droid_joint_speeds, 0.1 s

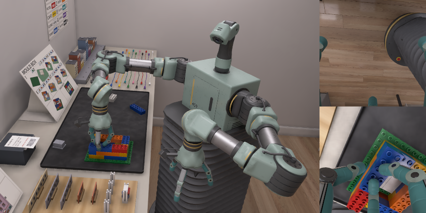R joints 96 33 -95 100 -117 100 -20, 512 -134 82, 4 6 -100, -56 -82 -7, 23, tips 0 -22 147, 15 11 146, -15 11 145. L joints 92 57 -77 129 -124 125 -61, 372 258 133, 0 0 -100, 0 -100 0, 142, tips 0 82 147, 71 -41 147, -71 -41 147. Torso joints 257. Base. Camera 927 828 843, -52 -71 -48, -83 55 8

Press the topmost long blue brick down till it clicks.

[0.30, 0.41, 0.13, 0.45, 0.10, 0.24, 0.28, 0.70, 0.000, 0.000, 0.000, 0.004, 0.004, 0.011, -0.018, 0.001, 0.012, 0.01, 0.02, 0.02, 0.06, 0.01, 0.01, 0.04, 0.00, 0.000, 0.000, 0.000, 0.000, 0.000, 0.000, 0.000, 0.000, 0.000, 0.002, 0.000, 0.000, 0.00]
